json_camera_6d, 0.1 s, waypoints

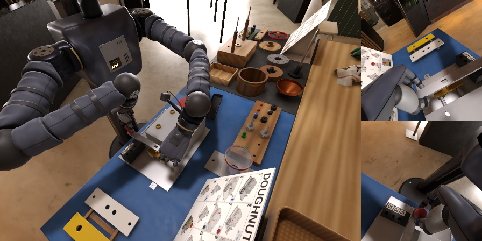R -200 29 651, 20 75 63, -77 -28 58, 8, tips 15 31 124, 16 63 125, 7 45 62, -11 43 56, -22 42 51. L -43 119 595, -10 53 84, 57 -67 48, 8, tips 15 -31 124, 15 -63 125, 7 -45 63, -11 -42 56, -22 -42 51. Base. Camera 625, -5 -66 -75
{"right": {"position": [-0.200, 0.029, 0.651], "rotation": [-0.611, 0.596, -0.520, -0.766, -0.279, 0.580], "gripper": 0.008, "thumb": [0.015, 0.031, 0.124], "index": [0.016, 0.063, 0.125], "middle": [0.007, 0.045, 0.062], "ring": [-0.011, 0.043, 0.056], "little": [-0.022, 0.042, 0.051]}, "left": {"position": [-0.043, 0.119, 0.595], "rotation": [-0.816, -0.528, 0.236, 0.570, -0.665, 0.482], "gripper": 0.008, "thumb": [0.015, -0.031, 0.124], "index": [0.015, -0.063, 0.125], "middle": [0.007, -0.045, 0.063], "ring": [-0.011, -0.042, 0.056], "little": [-0.022, -0.042, 0.051]}, "base": [0.000, 0.000, 0.000]}

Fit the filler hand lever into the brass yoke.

{"right": {"position": [-0.200, 0.030, 0.653], "rotation": [-0.604, 0.608, -0.515, -0.769, -0.273, 0.578], "gripper": 0.000, "thumb": [0.019, 0.060, 0.111], "index": [0.019, 0.040, 0.116], "middle": [0.007, 0.045, 0.063], "ring": [-0.010, 0.043, 0.056], "little": [-0.021, 0.041, 0.051]}, "left": {"position": [-0.043, 0.121, 0.597], "rotation": [-0.816, -0.528, 0.237, 0.570, -0.665, 0.482], "gripper": 0.000, "thumb": [0.016, -0.043, 0.120], "index": [0.017, -0.050, 0.121], "middle": [0.007, -0.045, 0.063], "ring": [-0.011, -0.043, 0.056], "little": [-0.021, -0.041, 0.052]}, "base": [0.000, 0.000, 0.000]}
